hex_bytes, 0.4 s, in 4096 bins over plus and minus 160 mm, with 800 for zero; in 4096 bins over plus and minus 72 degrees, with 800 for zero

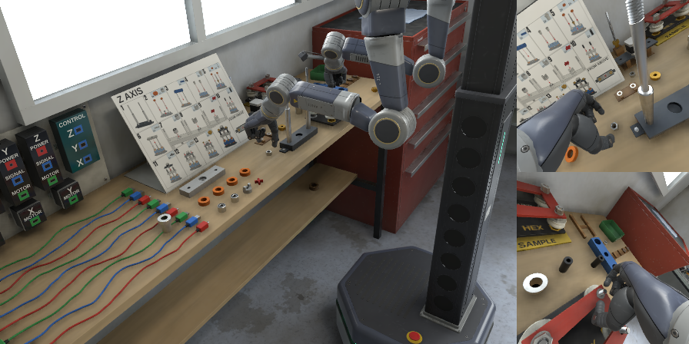R 210 636 1573, 0 100 0, 18 0 98, 17, tips 17 24 107, 17 69 108, 7 44 72, -10 41 63, -22 40 57. L -28 645 1256, 11 98 13, 78 0 -63, 27, tips 15 -18 124, 15 -76 125, 6 -43 74, -10 -40 66, -22 -39 60. Base. Camera 698, -4 51 86, 100 8 0

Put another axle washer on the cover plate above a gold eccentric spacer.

7FD81774B8007FF807D2080080080080080080080A80380C8017F0819800803811800800800800800800B92800800800800800800800800800800800800800800800800800800
